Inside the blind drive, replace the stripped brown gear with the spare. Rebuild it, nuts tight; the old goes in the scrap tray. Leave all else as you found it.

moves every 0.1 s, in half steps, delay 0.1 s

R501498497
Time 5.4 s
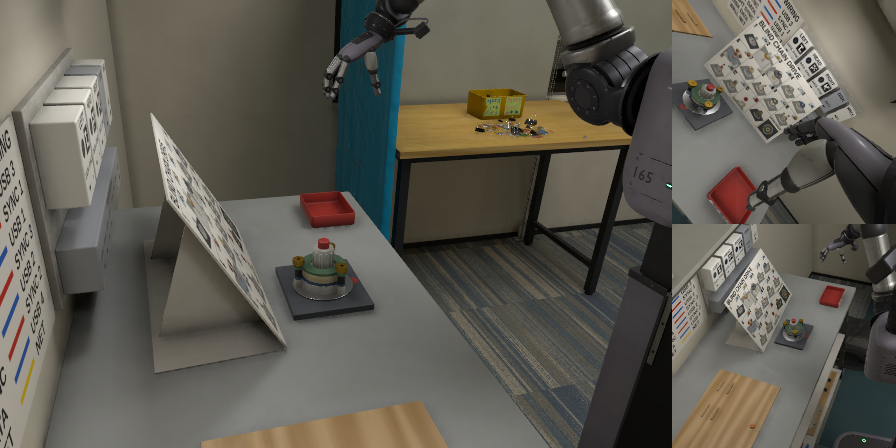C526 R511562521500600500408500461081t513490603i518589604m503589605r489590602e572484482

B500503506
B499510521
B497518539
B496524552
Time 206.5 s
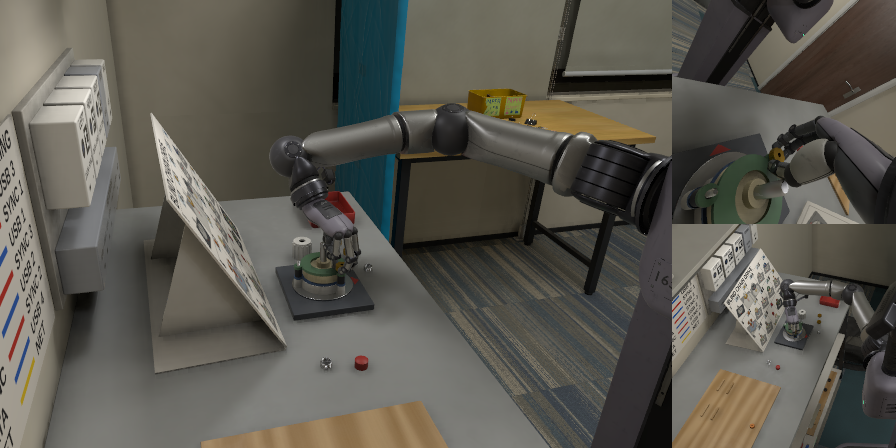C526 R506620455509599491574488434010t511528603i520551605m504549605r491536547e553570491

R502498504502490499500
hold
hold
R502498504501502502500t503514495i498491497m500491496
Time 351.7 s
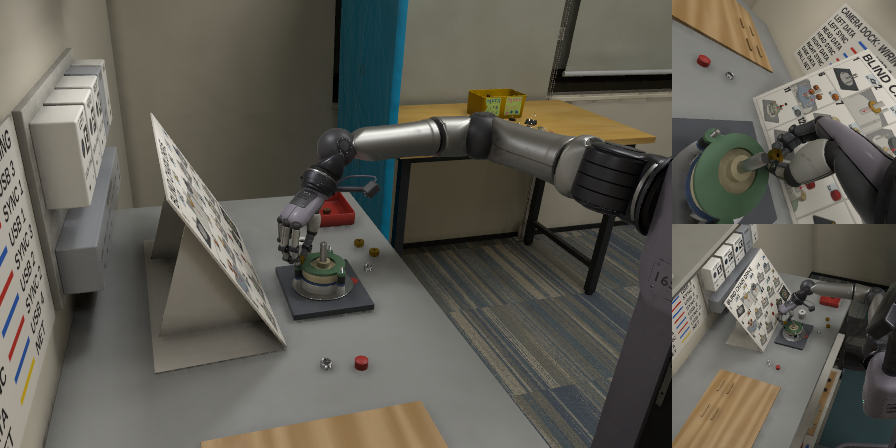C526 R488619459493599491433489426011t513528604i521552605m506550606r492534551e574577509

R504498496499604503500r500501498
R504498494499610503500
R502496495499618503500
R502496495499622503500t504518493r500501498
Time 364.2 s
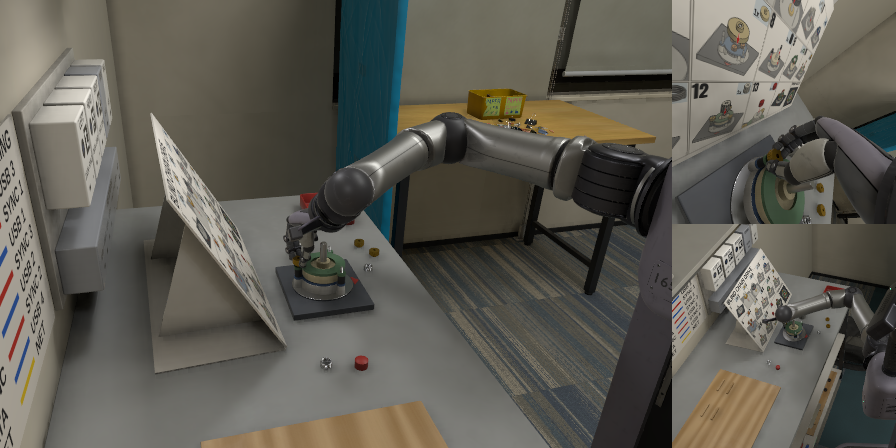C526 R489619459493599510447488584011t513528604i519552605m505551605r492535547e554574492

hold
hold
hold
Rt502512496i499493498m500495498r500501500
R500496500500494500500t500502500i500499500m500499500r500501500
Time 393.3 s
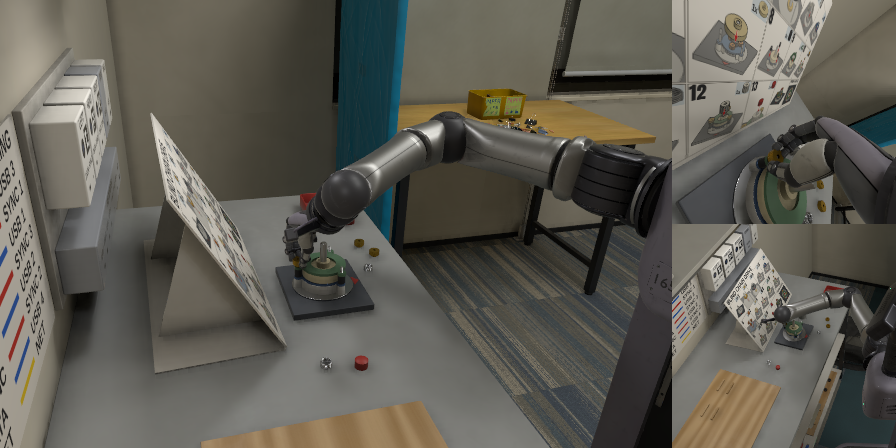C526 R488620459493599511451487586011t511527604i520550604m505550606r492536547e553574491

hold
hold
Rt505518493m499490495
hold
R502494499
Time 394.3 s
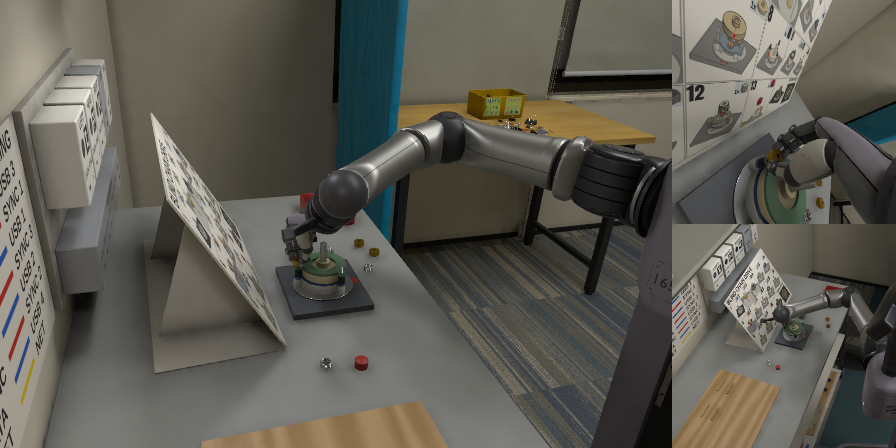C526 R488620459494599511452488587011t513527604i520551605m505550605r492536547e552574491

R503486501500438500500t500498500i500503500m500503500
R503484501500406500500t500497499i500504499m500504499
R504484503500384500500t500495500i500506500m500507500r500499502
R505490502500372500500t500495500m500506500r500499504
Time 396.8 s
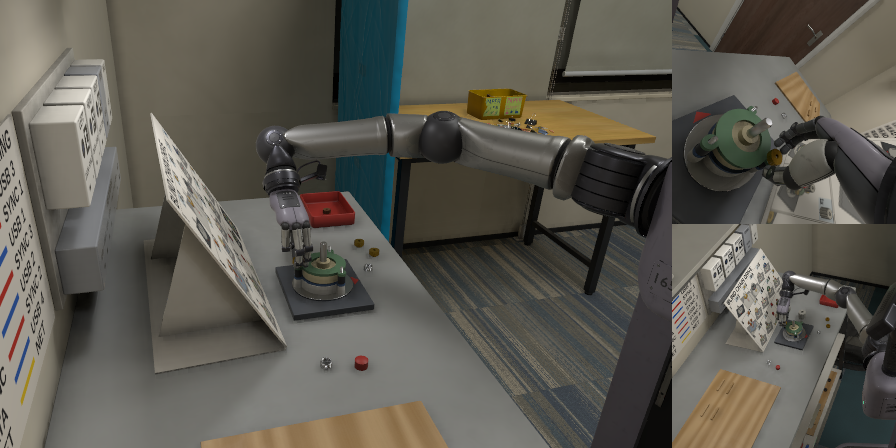C526 R488619459504599488529487405026t512520605i520558605m505559606r492534555e550572487

hold
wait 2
R504500498t500506500i500496501m500494500
R504500498500502500500
Rt500506499i500495500m500494499
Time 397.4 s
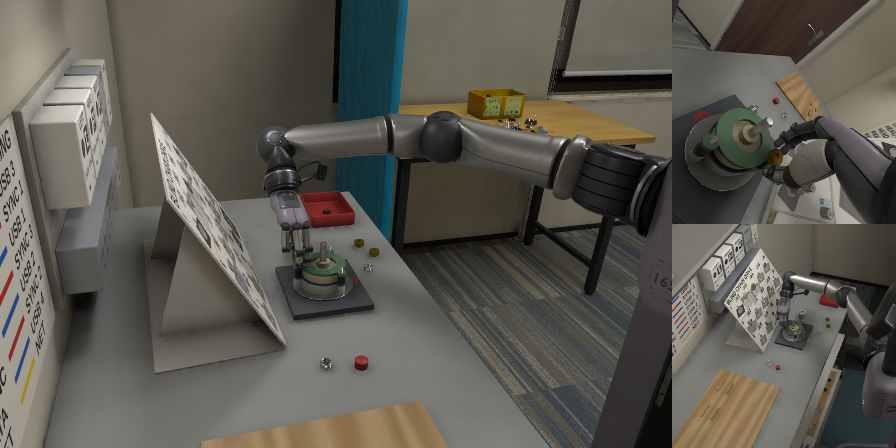C526 R488620459504599488529487405022t512522605i520557606m506556606r492534555e550573487

R504498498500504500500t500506500i500493500m500494500
Rt500503500i500493500m500494500
R502498499500506500500t500499500i499494500m500500499
R502498499500522500500t501507498i499497499m500497498
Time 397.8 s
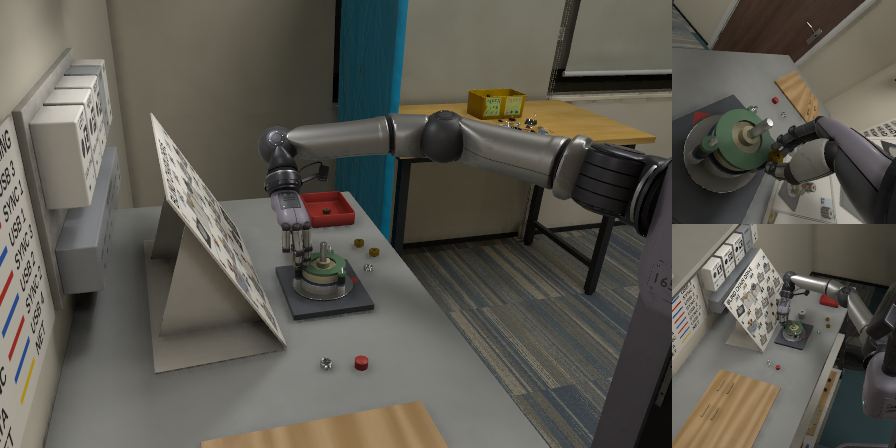C526 R488620459503599488527487405014t512525605i521551606m506551606r492534555e551573488

R502498499500544500500t502516495i498495498m499494497r500500498
R503498501500574500500t502518494i498494497m499492497
R504498500500598500500i498493497r500500497
R505498497500614500500t503517494i499490496m500491496
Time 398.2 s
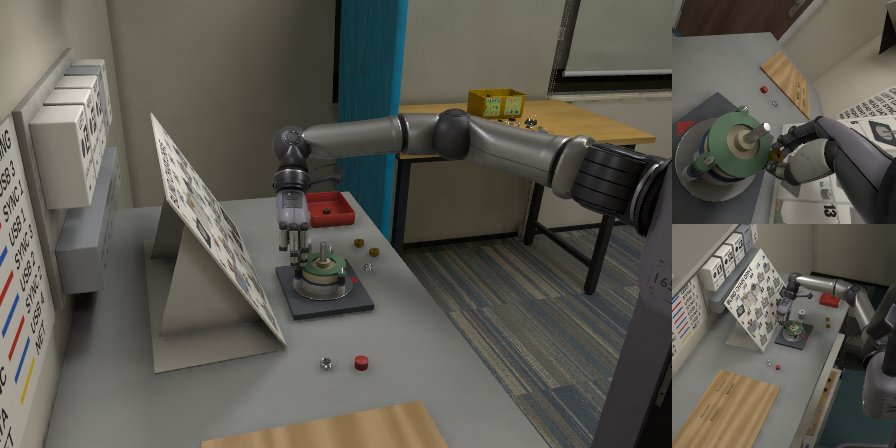C526 R488620459500599488498488401012t512527604i520552606m505551605r492534554e556573495

R505498497498618501500t503518494i499489496m500490496r500500498
R504498498499616503500t505520493i498488496m500489496r500500498e581522553
R504498498499612503500t507521492m499488495r500500498
R504498496499608503500t510520493m499487494r500500498
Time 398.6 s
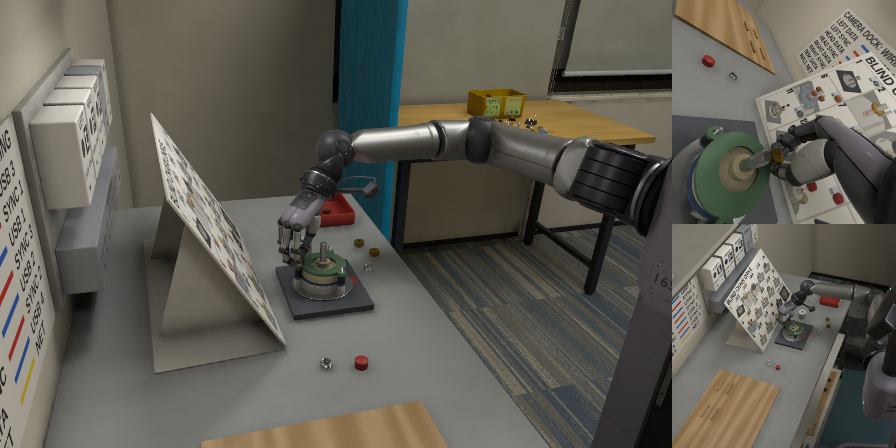C526 R489620459493599491435488424010t508529604i521550605m506552606r492534551e572579508

R503498496498604501500r500500498
R503498496498606501500
R502498495501612502500t509520492i498488495r500501498
R502498495501618502500
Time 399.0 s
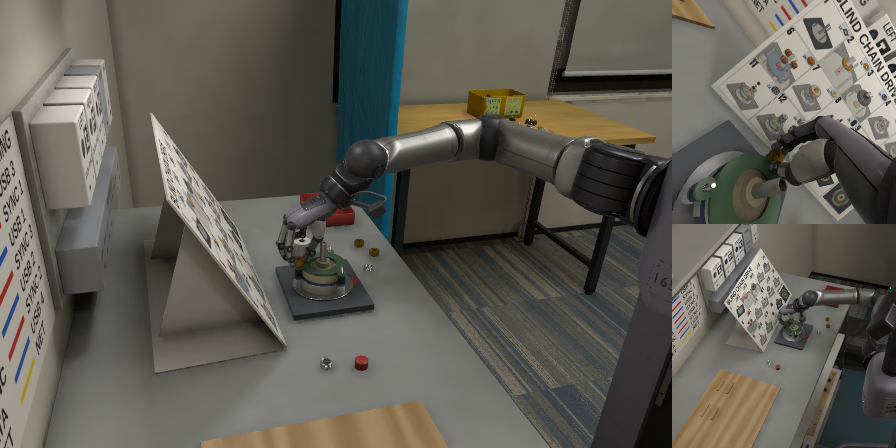C526 R489620459489599497403488477010t509529604i520551606m506552606r492534549e577579511

R500498496501620502500
R500498496501620502500
R500498496503620501500t511520492r500501499
R500496496503612501500
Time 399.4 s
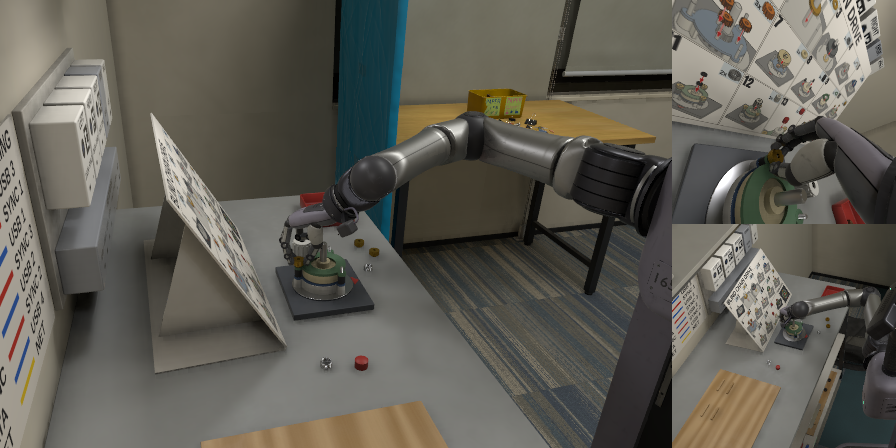C526 R489620459489599504411488545010t508529604i521549605m507552606r492535548e567577505

R500496496503598501500
R500496496504572500500t514520492i496489496
hold
R501496497502518499500
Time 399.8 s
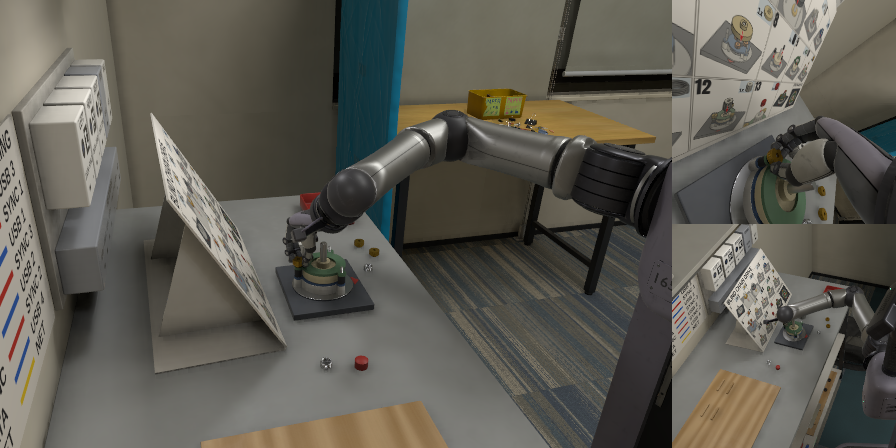C526 R489620459493599510447487584008t507529604i521550605m506550605r492536547e555573493

Rt516521491i496488495
hold
hold
R498496496502510499500
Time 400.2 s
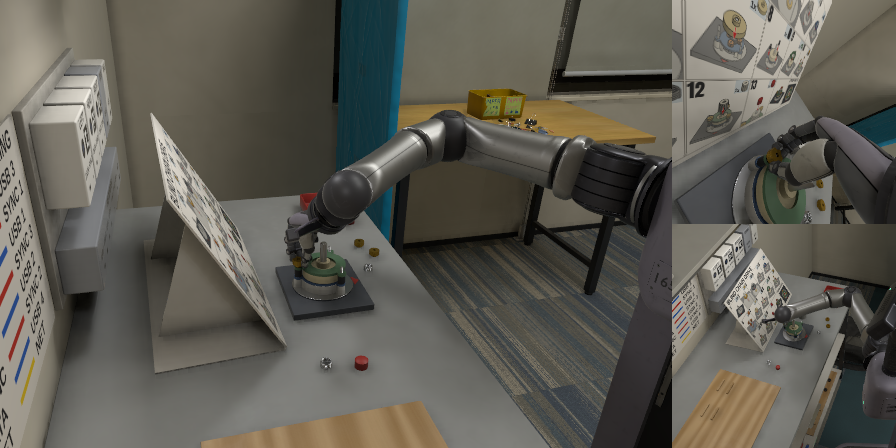C526 R489620459493599511450487586009t509528604i520551606m506549605r492536547e553573491

R498496496502518499500
R498496496502526499500
R498496496500528500500e481504476
R498496496500530500500
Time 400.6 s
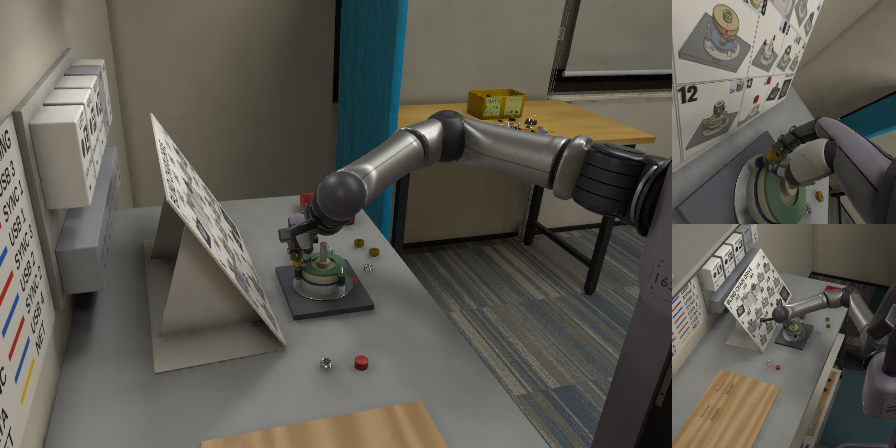C526 R489620459494599511459487590010t510528604i520552606m506549605r492536547e552573489

R498496496500528500500
R498496496502520499500
hold
hold
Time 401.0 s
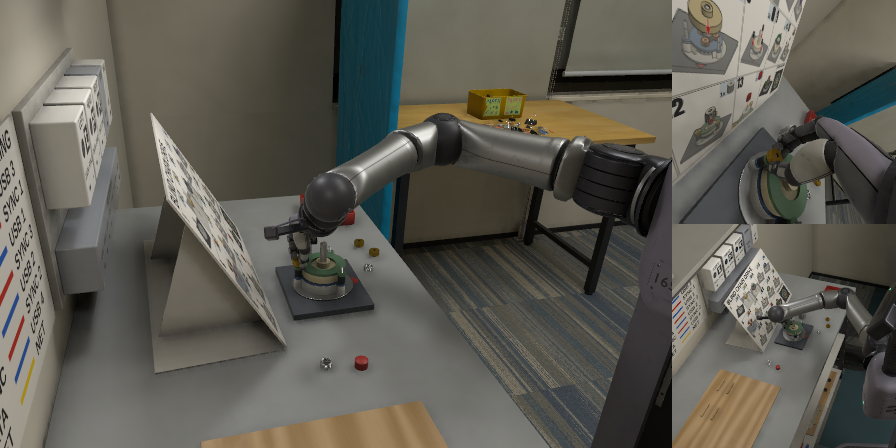C526 R489620459496599512472487595011t512527604i520551605m506549605r492536547e549573486

Rt507522491
hold
Rt503516494i499490497m499492496
Rt501506499i500497499m500497499
R501496497500494500500t500499500i500501500m500501500
R502492499500472500500t501498500i499502500m500502500
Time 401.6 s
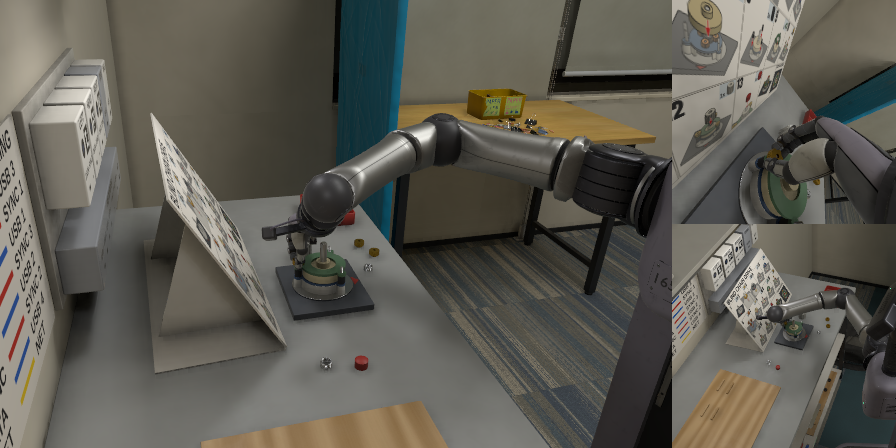C526 R489620459496599512472487595012t517526605i520551606m505550606r492536547e549573485

R502488499500444500500t501497500i499503500m500503500
R503484501500414500500t501496500i499504500m500503500
R503484501500394500500t498494500i500506500m500507499r500499504
R505490502500384500500t497496500m500506499r500498505
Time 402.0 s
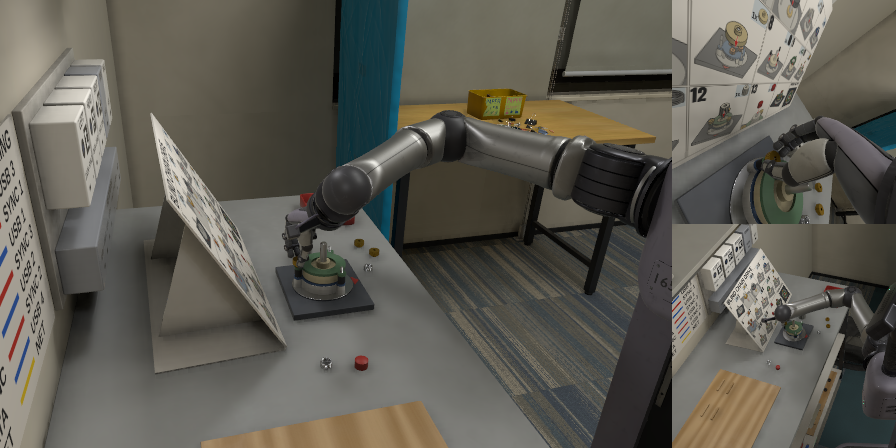C526 R488618459492599510441488580019t517523605i519555606m505554606r492536547e553573492

R505496502500380500500t496498500m500504500r500498505
R505502502500378500500m500501500r500499505
R503508501501380502500
R501510502499390503500
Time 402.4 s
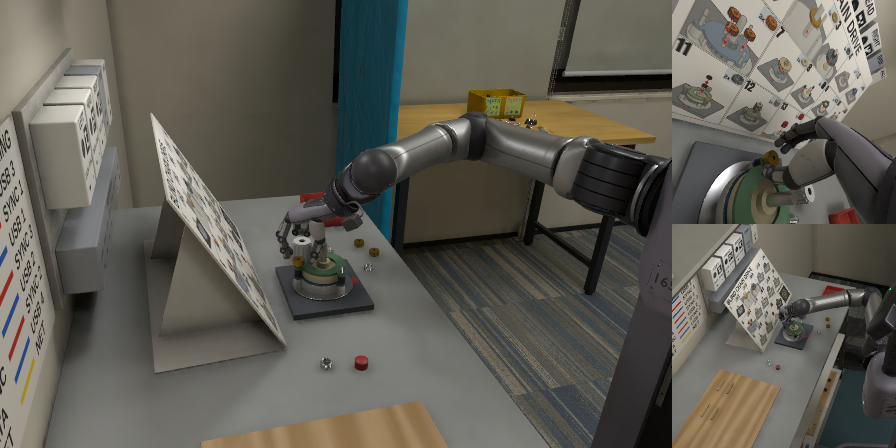C526 R489618459489599503403488521027t514520605i519559606m505559605r492533554e568577506

R499512503498408501500t499500500
R499506503498440501500
R499504503r500500501
hold
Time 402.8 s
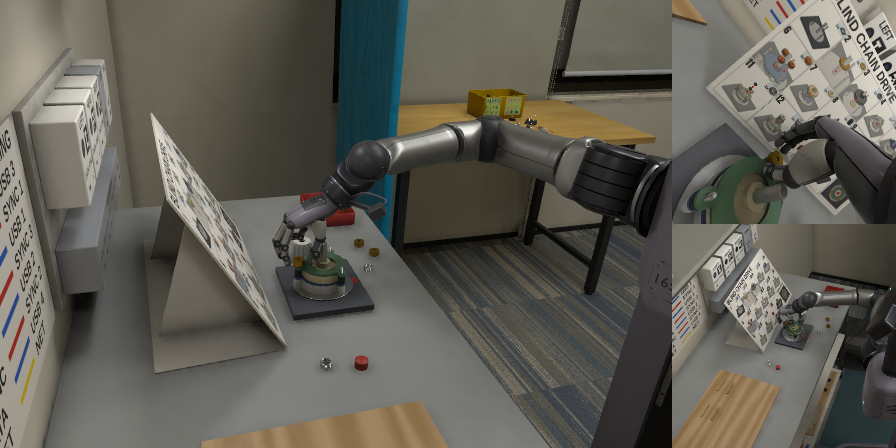C526 R488619458488599497405487472025t515522605i519559606m505559605r492533555e577579510

Rt497497500
hold
Rt498503500i501495500m500496500
R504504504t499504500i501494500m500495500
R505504506497502499500t499504500i500494500m500495500
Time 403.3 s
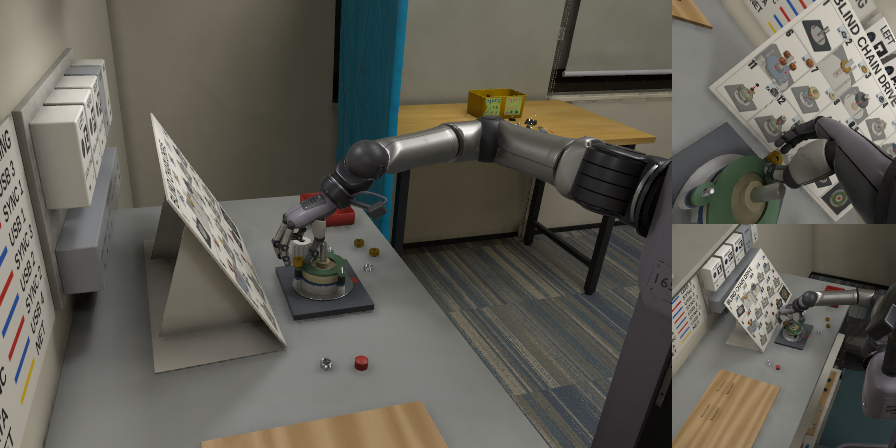C526 R488619458488599497406487470023t513523605i520558606m505558605r492533556e577580511

R504504503497504499500t499500500i500494500m500495500
Rt499498500i500494500m500495500
R501504502500504500500t500503499i499497499m500499499
R503504501500508500500t501512497i499495498m500496498r500501498
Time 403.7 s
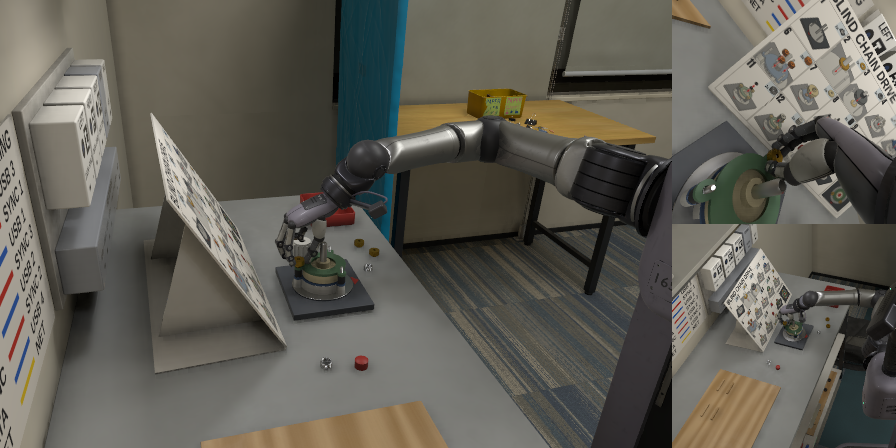C526 R489620459488599495405487471014t513526605i521552606m505553606r492533556e578580511

R503504501500524500500t502520493i498492496m499493496r500500497
R502502499500546500500t502521492i498489496m499491496
R501502497502574499500i498488496m499491496r500500498
R499500498500600500500r500500498
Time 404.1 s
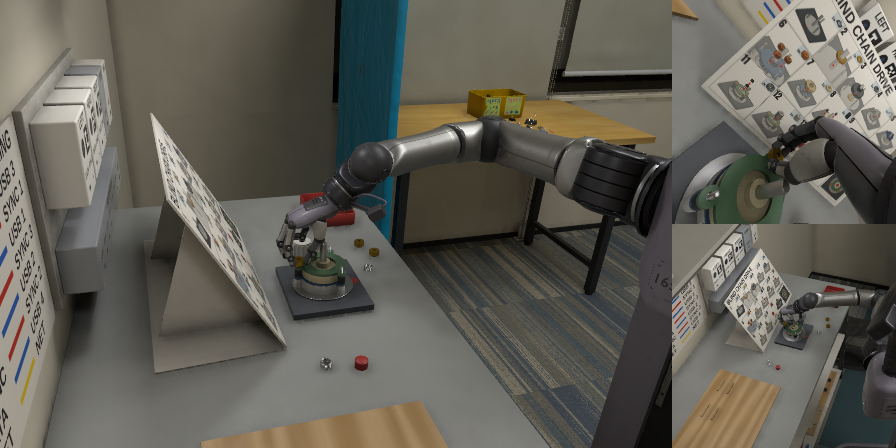C526 R489620459488599497402487483010t513529604i521552605m505552605r492534553e577580511

R497500499500614500500i497488496r500500498
R498500501501618502500t507518493m500490496r500500498
R499500498501606502500
R498498496503586501500t510519492i497487495m500495498r500500498
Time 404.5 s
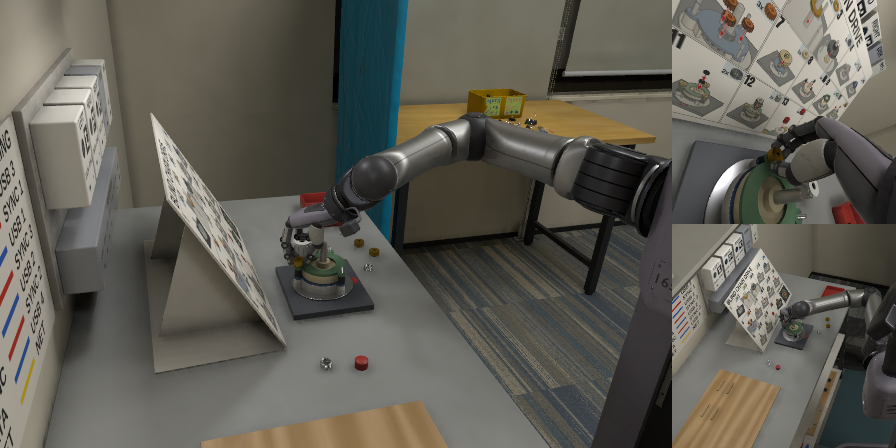C526 R489620459489599504410488542008t508530603i521552606m504549604r492534551e566577504

R499498498503556501500
hold
Rt507518493i497488496m500496499r500501498
hold
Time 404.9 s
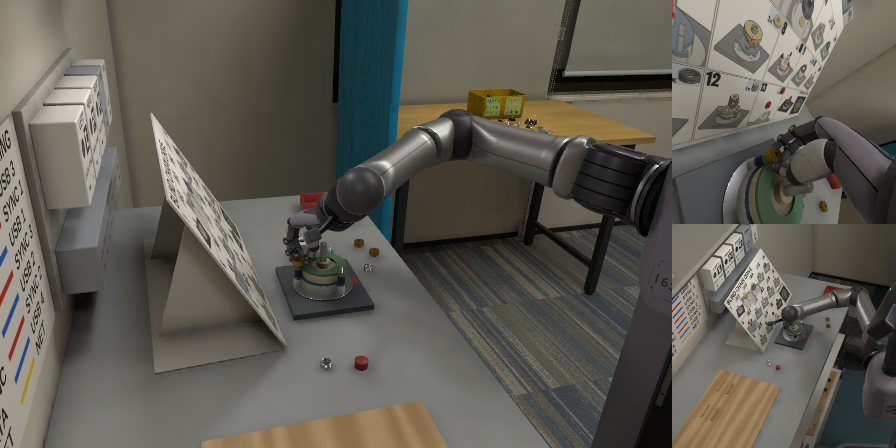C526 R489620460491599510434487574004t507532603i521551605m504546602r492534549e557574496

hold
Rr500501499
R499498494497498499500t508509497i499494497m501503500r500500502
Rt508494501i500504499m501511502r500499505
Rt507484502i500511500m501517503r500499506
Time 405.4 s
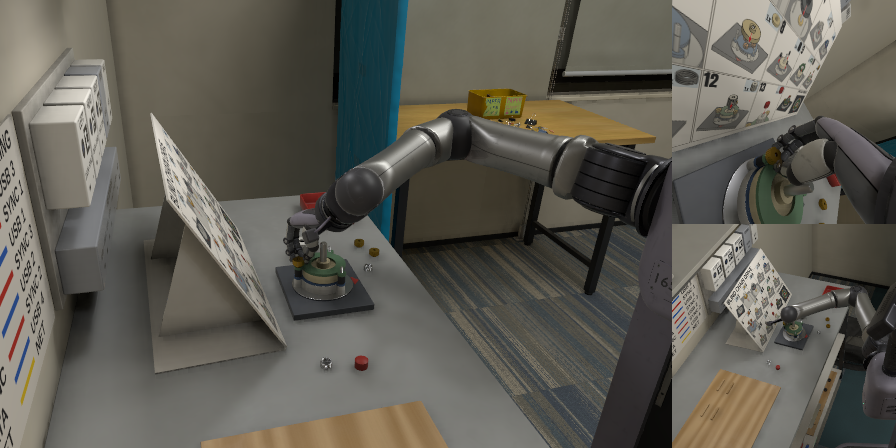C526 R489620460491599510435487574003t505533602i520551605m505546602r492535548e557574496

Rt507483502i500511500m500516503r500499505
R497496495t507485501r500500504
R501490497t504489501i500503500m500503500
R502478499t503491501
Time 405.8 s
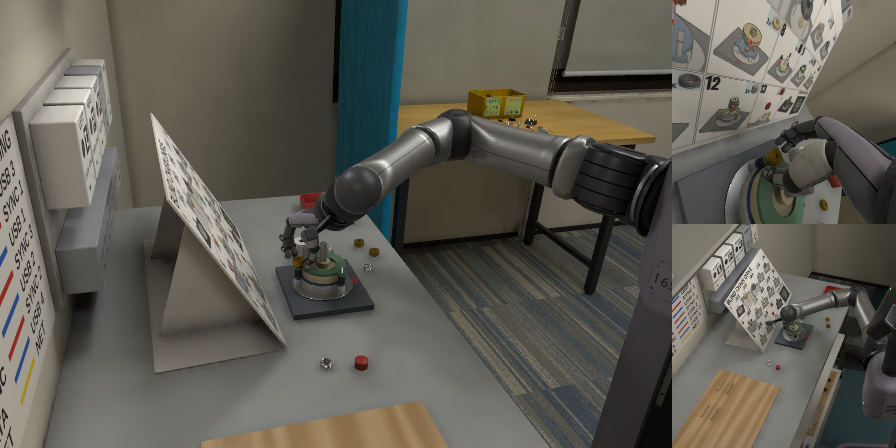C526 R489620459491599509434487574033t513517604i520562605m505562605r492534555e557574496

R502458499t500498500
R503444501500496500500t498503500
R513438512500476500500t498505500
R526442525500452500500
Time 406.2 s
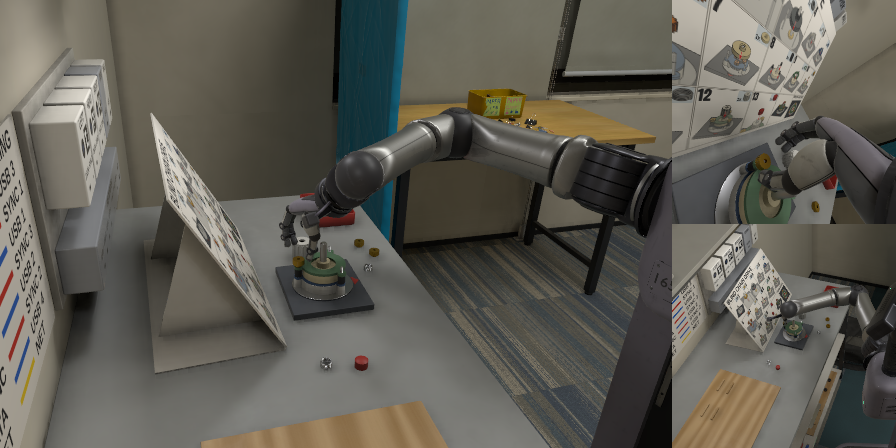C526 R489613459491599509433487573037t514513604i520563605m505562605r492534555e557573496

R546460546500428500500e602536583
R560478561500414500500e638544591
R570492572501406502500e663552583
R572496576501404502500
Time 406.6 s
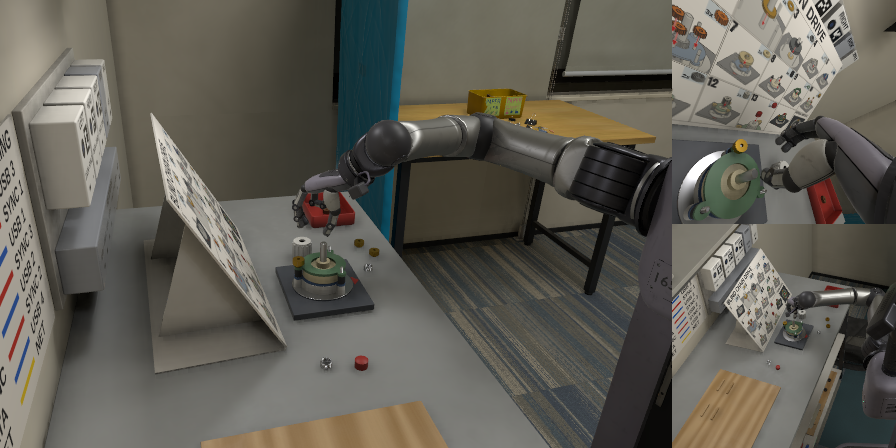C526 R496607467489599504409488539034t513516605i520563605m505562605r492534555e572578508

R571496574501404502500
R570498572500404500500
R568500573500404500500
R567500574500404500500e571540498
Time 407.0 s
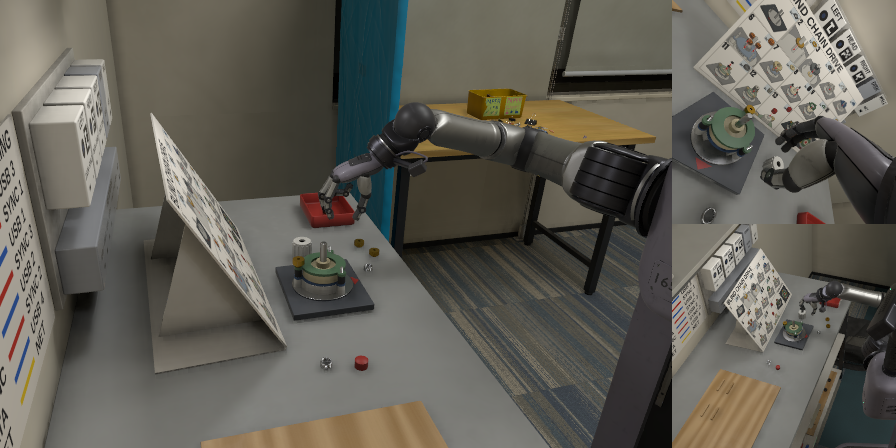C526 R509607480488599498402488483034t513516605i520563605m505562605r492534555e599586517

R562504569498402501500e535536494
R559514562498402501500e510532493
R549532552497402499500e486522494
R541552542499406498500e469514496
